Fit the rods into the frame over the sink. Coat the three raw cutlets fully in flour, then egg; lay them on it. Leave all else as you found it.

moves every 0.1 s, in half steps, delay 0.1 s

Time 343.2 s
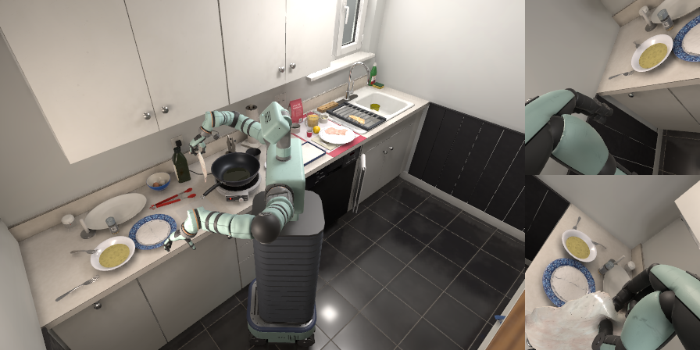C539 R411728574500600500405500470000t514526591i517538589m506538553e452717645 L411750449500600500600500497080t513510603i518411604m503411605e497684413

B550543501
B548541500
B547540500
B545539500
B542537500
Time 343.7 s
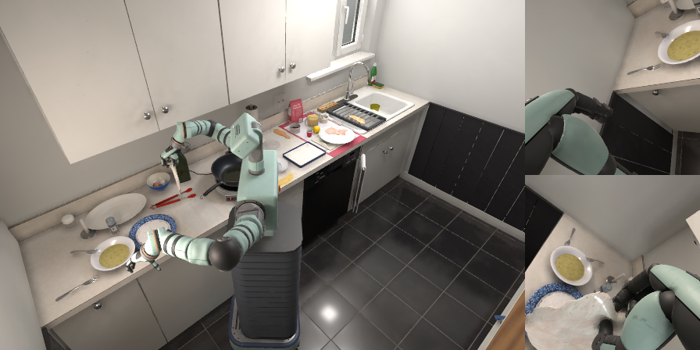C539 R383728551500600500405500470000t514526591i517538589m506538553e424717623 L383750426500600500600500497080t513510603i518411604m503411605e468684390

B540534501
R505496503 B538532501
B535531500
B533529500
B530526500
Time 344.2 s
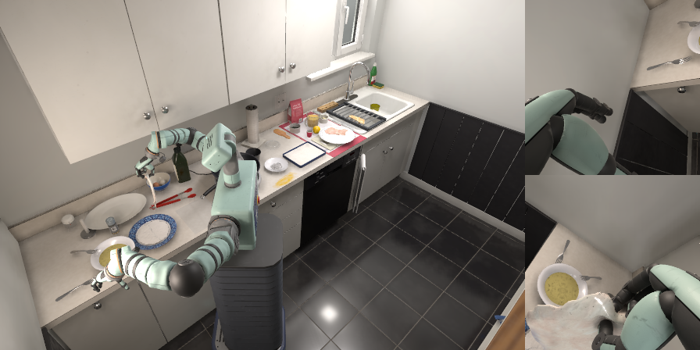C539 R360728532500600500405500470000t514526591i517538589m506538553e401717604 L360750407500600500600500497080t513510603i518411604m503411605e446684372

B527523500
B524521500
B522518500
B518516500
B515513500
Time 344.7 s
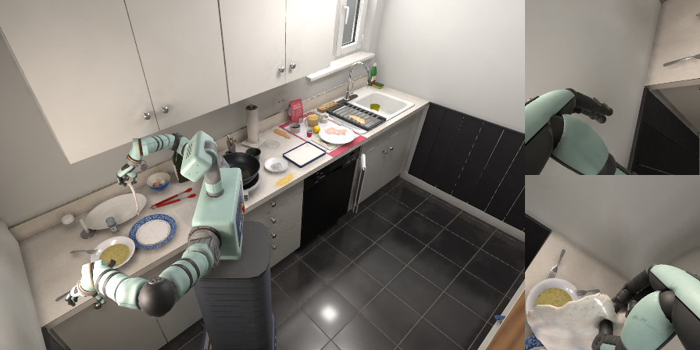C539 R345728520500600500405500470000t514526591i517538589m506538553e386717592 L345750395500600500600500497080t513510603i518411604m503411605e431684360

B512510500
B509507500
B505505500
hold
hold
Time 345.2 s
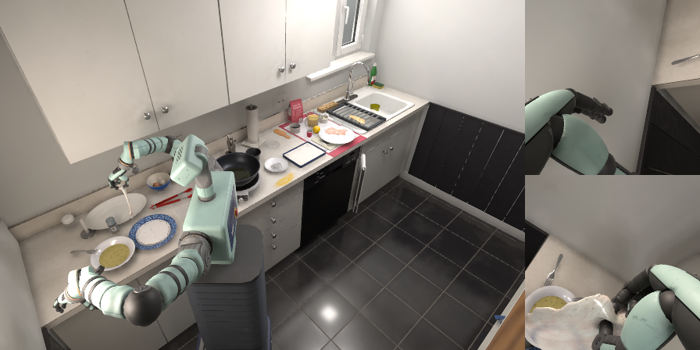C539 R339728515500600500405500470000t514526591i517538589m506538553e379717587 L339750390500600500600500497080t513510603i518411604m503411605e425684355

hold
hold
hold
hold
hold
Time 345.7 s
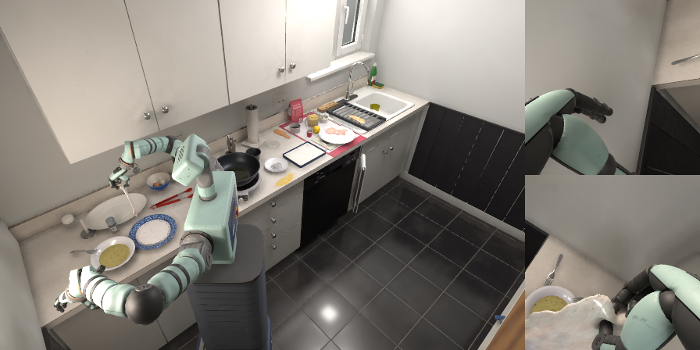C539 R339728516500600500405500470000t514526591i517538589m506538553e379717587 L340750391500600500600500497080t513510603i518411604m503411605e425684355

hold
R504496501500502500500
hold
hold
hold
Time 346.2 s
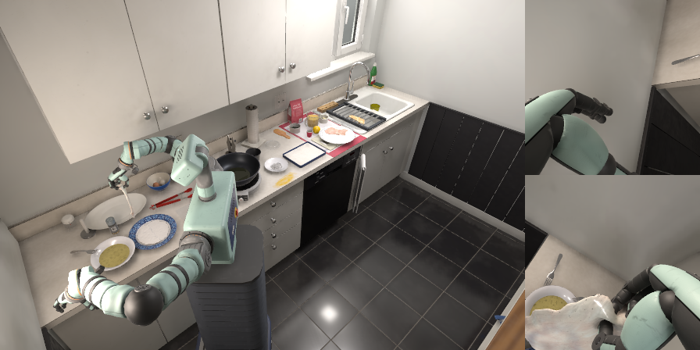C539 R339728515500600500404500471000t514526591i517538589m506538553e379717587 L339750390500600500600500497080t513510603i518411604m503411605e425684355

hold
hold
hold
hold
hold
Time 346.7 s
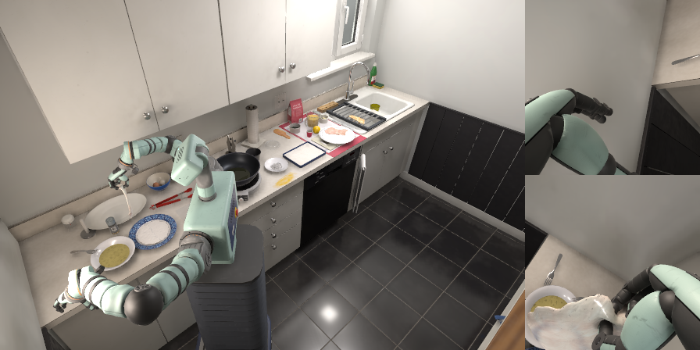C539 R339728515500600500404500471000t514526591i517538589m506538553e379717587 L339750390500600500600500497080t513510603i518411604m503411605e425684355

hold
hold
hold
hold
R506528500501500498500
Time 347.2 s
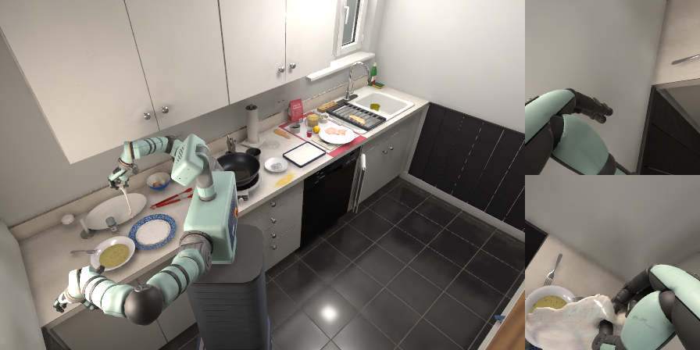C539 R339728515500600500404500471000t514526591i517538589m506538553e379717587 L339750390500600500600500497080t513510603i518411604m503411605e425684355

R510562499502500493500
R510576499502500491500e503552503
R510580499502500491500e501560498
R510584499504500491500
R510584499504500491500
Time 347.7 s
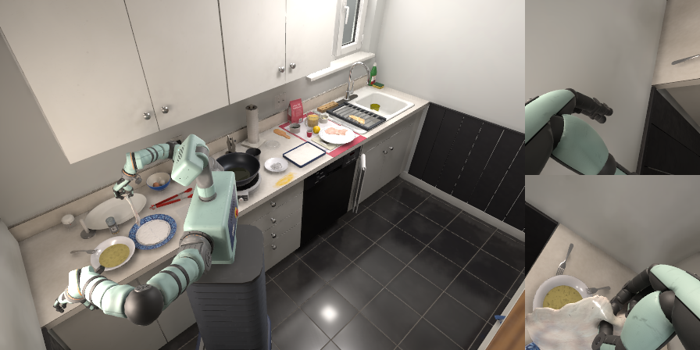C539 R341744515506600502405506471000t514526591i517538589m506538553e380727587 L339750390500600500600500497080t513510603i518411604m503411605e425684355

R512582499504500491500
R512580497504500491500e511556495
R510566499502500491500e511550493
R508550500500502494500
R506528500
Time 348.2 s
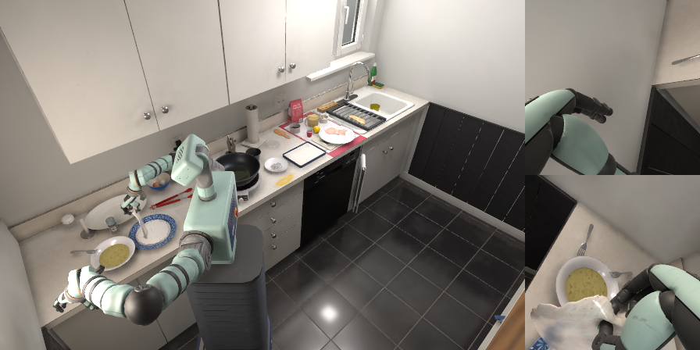C539 R343767514515599505406516471000t514526591i517538589m506538553e383742586 L339750390500600500600500497080t513510603i518411604m503411605e425684355

R504508501500500500500
hold
hold
R502496499
hold
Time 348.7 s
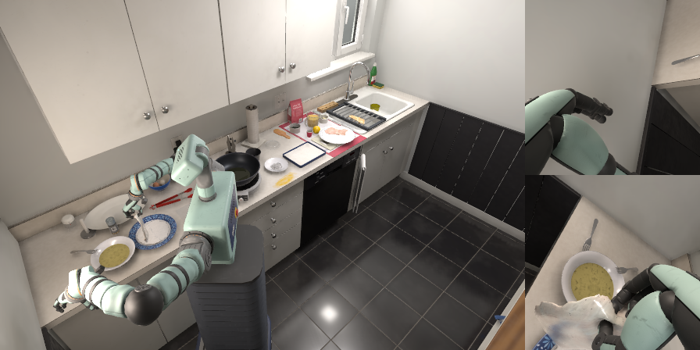C539 R344771514516599505406517472000t514526591i517538589m506538553e384745586 L339750390500600500600500497080t513510603i518411604m503411605e425684355

hold
hold
hold
hold
hold
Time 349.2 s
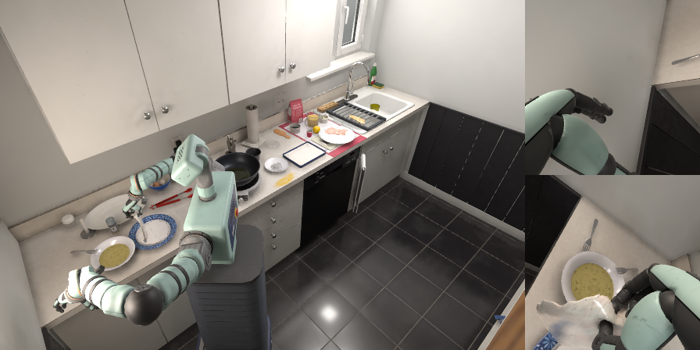C539 R344771514516599505406517472000t514526591i517538589m506538553e383745586 L339750390500600500600500497080t513510603i518411604m503411605e425684355

hold
hold
hold
hold
hold
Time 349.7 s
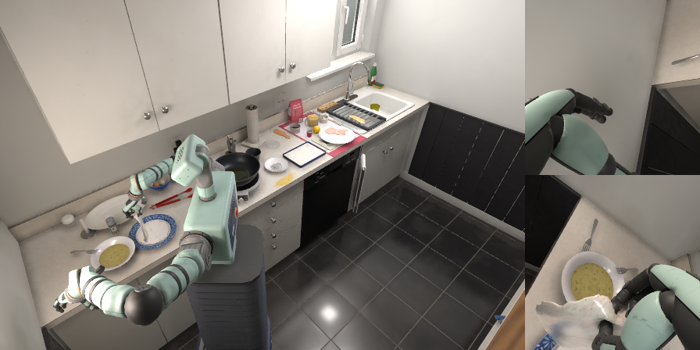C539 R344771514516599505406517472000t514526591i517538589m506538553e383745586 L339750390500600500600500497080t513510603i518411604m503411605e425684355

R487520497
R471544493501500502500
R456552491500500506500
R443552488496500509500
R438552486497500511500
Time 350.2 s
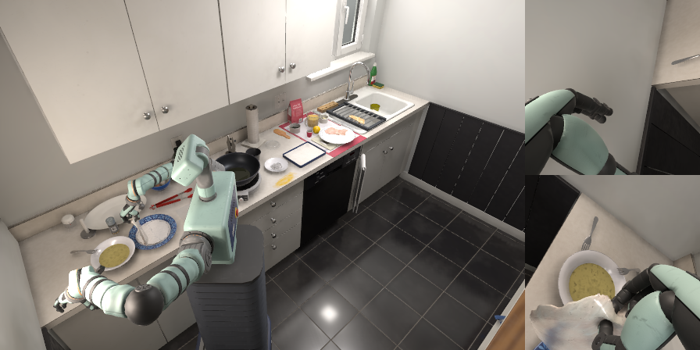C539 R337779512515599505405516472000t514526591i517538589m506538553e383751583 L339750390500600500600500497080t513510603i518411604m503411605e425684355

R438552486497500513500
R439554488495500512500
R441556489494500510500
R447556489494500508500
R452558490493500504500
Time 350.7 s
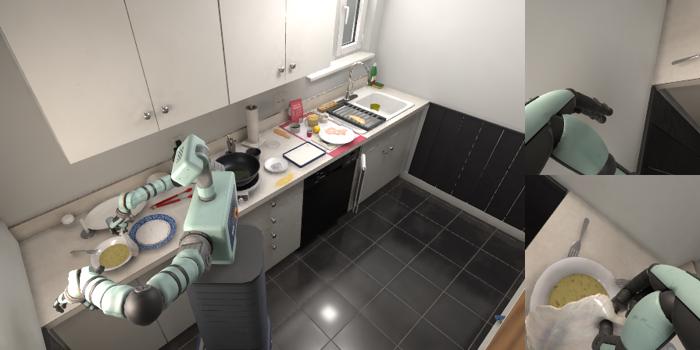C539 R319795508507600501405507471000t514526591i517538589m506538553e383762574 L339750390500600500600500497080t513510603i518411604m503411605e425684355

R455560494490500501500
R457562493490502501500
R459562493490502501500
R459562493489500499500
R459562494491500498500
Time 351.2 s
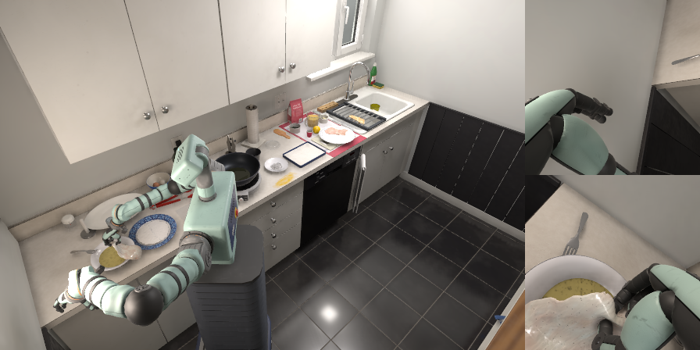C539 R307813505507600493404504471000t514526591i517538589m506538553e382768564 L339750390500600500600500497080t513510603i518411604m503411605e425684355

R464558495492502500500
R475546499492502500500
R490534501492500500500
R501528502492500500500
R505524505492502500500
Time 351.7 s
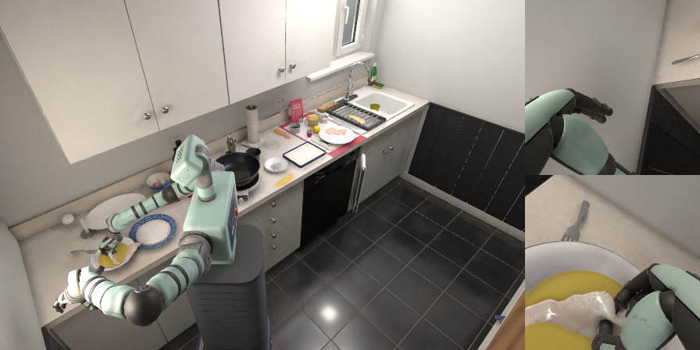C539 R298828504509598485405504471000t515526591i517538589m506538553e379769554 L339750390500600500600500497080t513510603i518411604m503411605e425684355

R508518506496502499500
R509514504501498498500
R511508501515496496500
R510502499530496496500
R512500497539494498500
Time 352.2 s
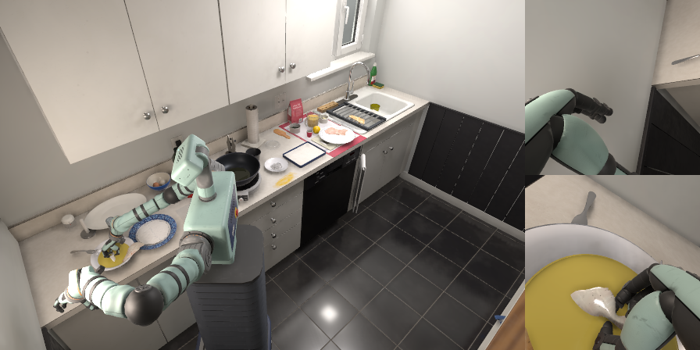C539 R300833504512598487405507470000t515526591i517538590m506538553e379770552 L339750390500600500600500497080t513510603i518411604m503411605e425684355

R514498496543494497500
R514498498545494496500
R512500499542494495500
R510498499534494497500
R509498502526496497500
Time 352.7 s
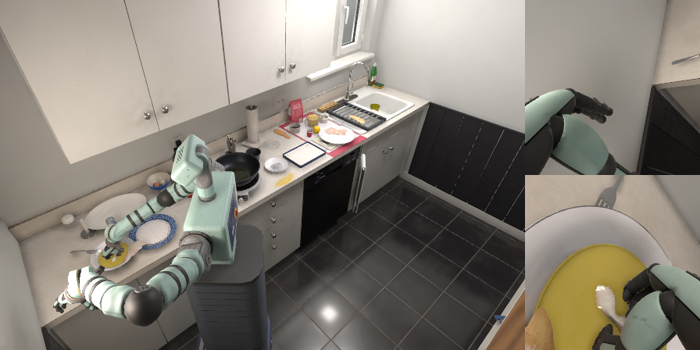C539 R303834504515595526407523471000t515526591i517538590m506538553e375767542 L339750390500600500600500497080t513510603i518411604m503411605e425684355

R507498502514498498500
R504498501506500500500
hold
hold
R494496502486500510500
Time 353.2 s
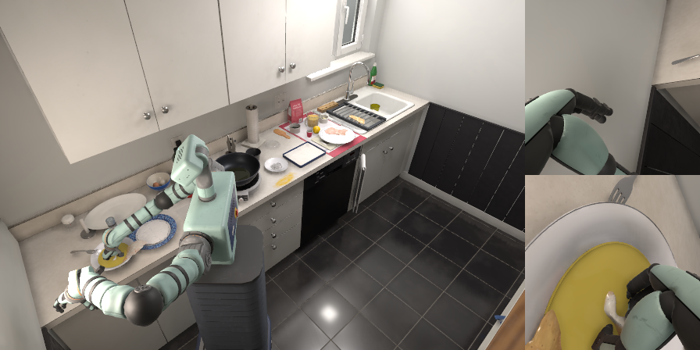C539 R304834505516591539408528473000t515526591i517538590m506538553e374766538 L339750390500600500600500497080t513510603i518411604m503411605e425684355

R486494502473500522500
R480492503464500528500
R476494504459500532500
R474492503463500531500
R473490499469500525500
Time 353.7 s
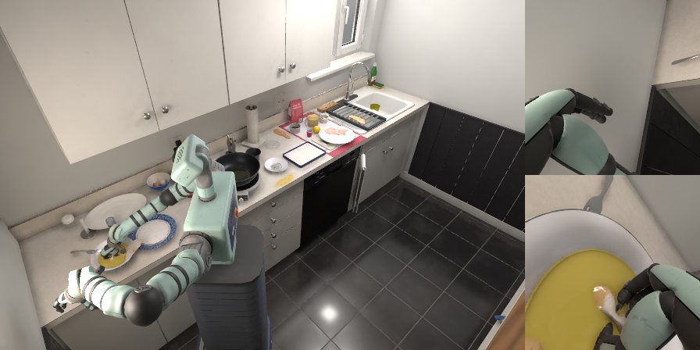C539 R298833504497599515405502469000t515526591i517538590m506538553e378770549 L339750390500600500600500497080t513510603i518411604m503411605e425684355

R472488497474500519500
R472484495479500516500
R474470495488500509500
R478458496495500505500
R482454496
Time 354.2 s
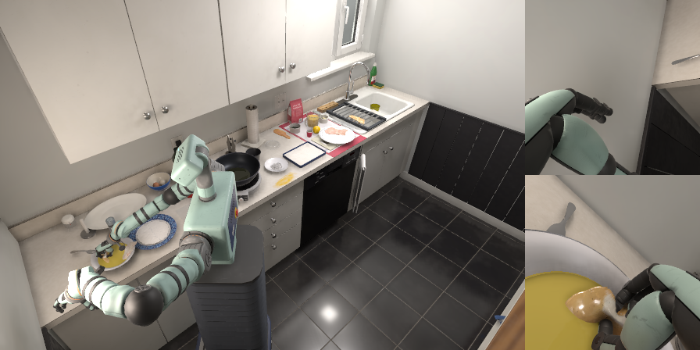C539 R290829502481598494406480471000t515526591i517538590m506538553e379770551 L339750390500600500600500497080t513510603i518411604m503411605e425684355

R485450498
R492442500e485474512
R498436501
R502434501
R503434503
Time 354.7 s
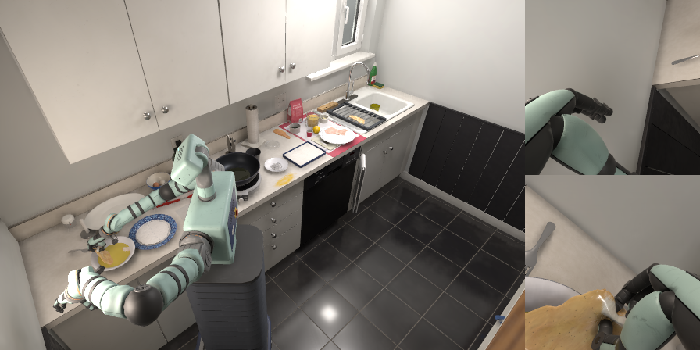C539 R286815501480598494407479471000t515526591i517538590m506538553e376764554 L339750390500600500600500497080t513510603i518411604m503411605e425684355

R507432504499500498500
R512432505501500498500
R518432505503500495500
R522430506502500493500
R525430508502500493500
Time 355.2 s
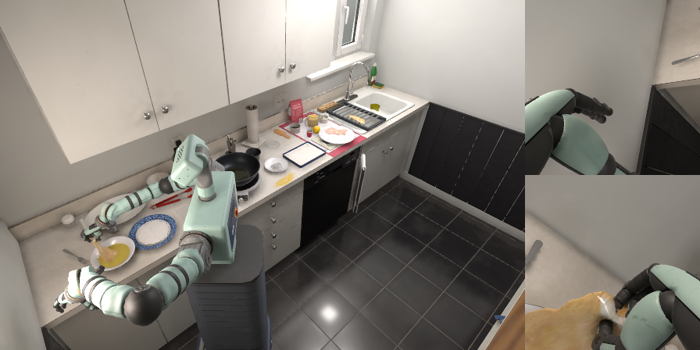C539 R288797502482598495406481471000t515526591i517538589m506538553e374759560 L339750390500600500600500497080t513510603i518411604m503411605e425684355

R525430508502500491500e491466521
R525430510502500491500e489462520
R525432510502500493500
R522438506500500494500
R520450505500500494500
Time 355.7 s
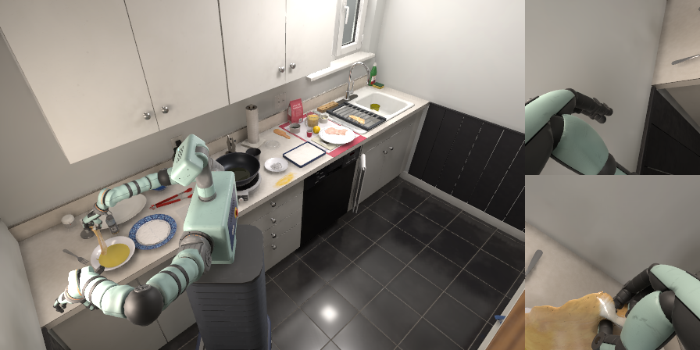C539 R295778504488599497405488471000t515526591i517538589m506538553e372751566 L339750390500600500600500497080t513510603i518411604m503411605e425684355

R514470505
R507486502
hold
hold
hold
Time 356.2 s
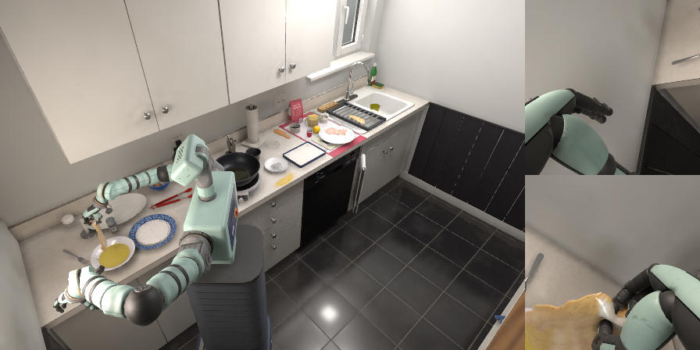C539 R297772504491600497405490471000t515526591i517538589m506538553e371747567 L339750390500600500600500497080t513510603i518411604m503411605e425684355

hold
R503496503
hold
hold
R502496501
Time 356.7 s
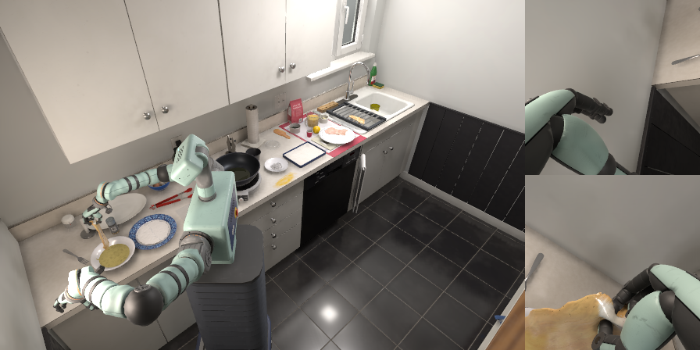C539 R297772504491600497405490471000t515526591i517538589m506538553e371747567 L339750390500600500600500497080t513510603i518411604m503411605e425684355

hold
hold
hold
hold
hold
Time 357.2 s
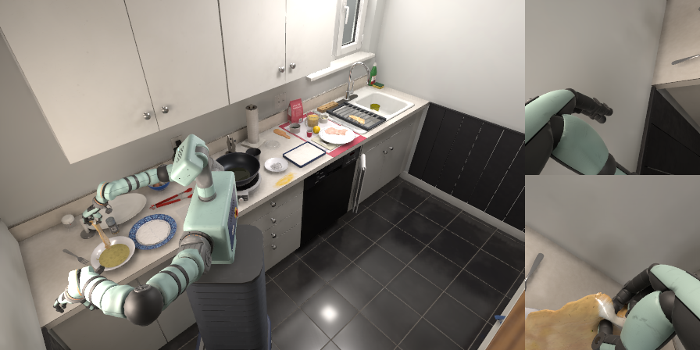C539 R297772504491600497405491471000t515526591i517538589m506538553e371747567 L339750390500600500600500497080t513510603i518411604m503411605e425684355

hold
hold
hold
hold
hold
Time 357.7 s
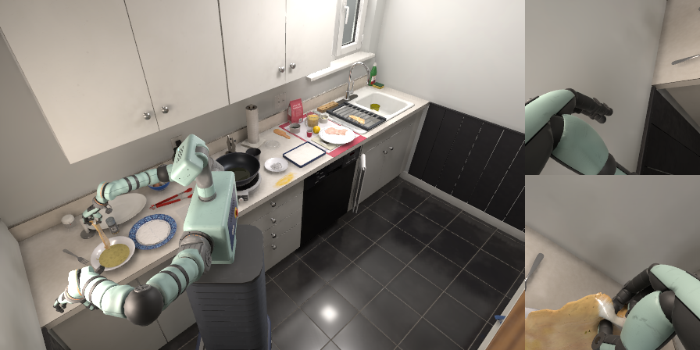C539 R297772504491600497405491471000t515526591i517538589m506538553e371747567 L339750390500600500600500497080t513510603i518411604m503411605e425684355

hold
hold
hold
hold
hold
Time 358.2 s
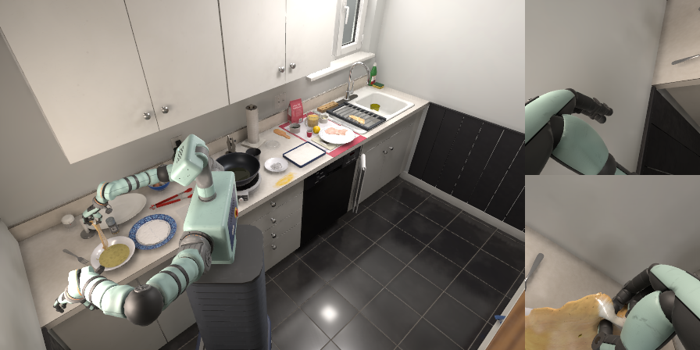C539 R297772504491600497405491471000t515526591i517538589m506538553e371747567 L339750390500600500600500497080t513510603i518411604m503411605e425684355

hold
hold
hold
hold
hold
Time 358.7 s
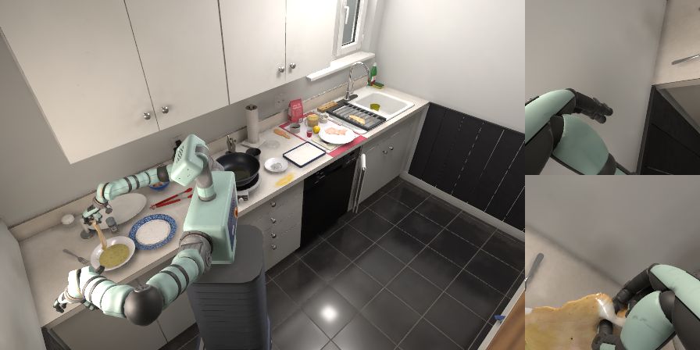C539 R297772504491600497405491471000t515526591i517538589m506538553e371747567 L339750390500600500600500497080t513510603i518411604m503411605e425684355

hold
hold
hold
hold
hold
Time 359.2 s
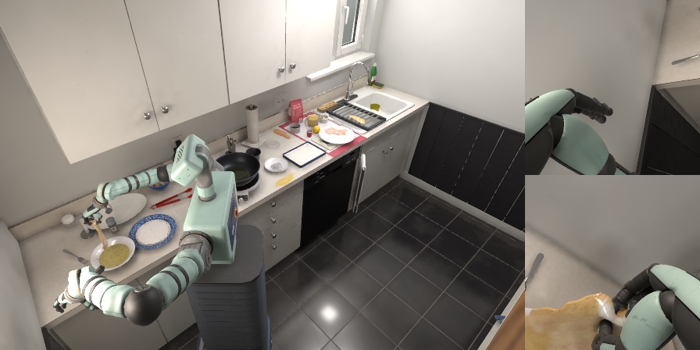C539 R297772504491600497405491471000t515526591i517538589m506538553e371747567 L339750390500600500600500497080t513510603i518411604m503411605e425684355

hold
hold
hold
hold
hold
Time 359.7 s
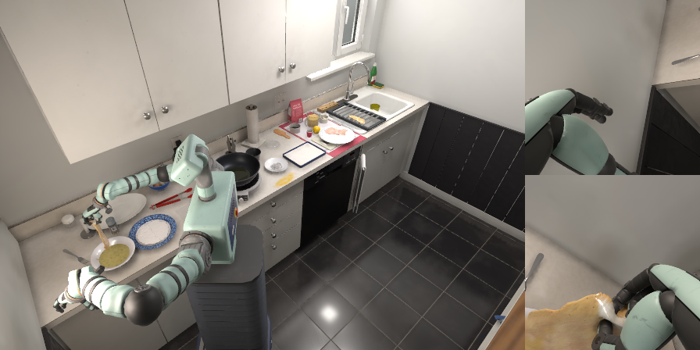C539 R297772504491600497405491471000t515526591i517538589m506538553e371747567 L339750390500600500600500497080t513510603i518411604m503411605e425684355

hold
hold
hold
hold
hold
